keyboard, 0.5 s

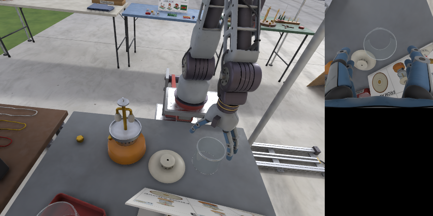R 211 471 388, 0 100 0, 71 0 -70, 126, tips 18 -74 147, 18 74 147, -18 74 146, -18 -74 147. Base. Camera 623, 5 66 75, 100 -8 0

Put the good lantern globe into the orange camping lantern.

> d6 f12 w4
